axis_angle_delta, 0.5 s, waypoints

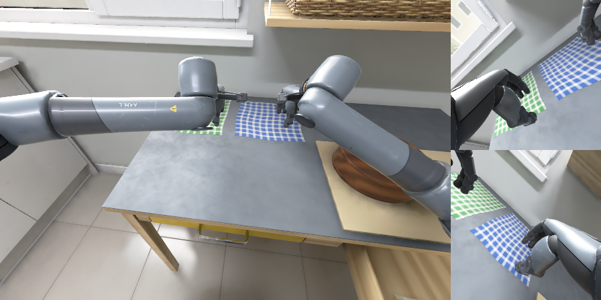R 610 -186 887, 17 0 -99, 98 5 17, 44, tips 17 17 124, 26 77 125, 6 77 125, -13 40 67. L 617 23 888, 18 -1 -98, -98 8 -18, 44, tips 17 -16 123, 26 -77 125, 6 -77 125, -13 -40 66. Base. Head 0 45. Camera 132 -1 1217, 71 0 -71, 0 -100 0

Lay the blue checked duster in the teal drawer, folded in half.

right position: 0.0 0.1 0.0; gripper: 4.4; thumb: 0.0 0.0 0.0; index: 0.0 0.0 0.0; middle: 0.0 0.0 0.0; ring: 0.0 0.0 0.0
left position: -0.1 0.1 0.0; gripper: 4.4; thumb: 0.0 0.0 0.0; index: 0.0 0.0 0.0; middle: 0.0 0.0 0.0; ring: 0.0 0.0 0.0
base: 0.0 0.0 -7.6
head: 0.1 0.0
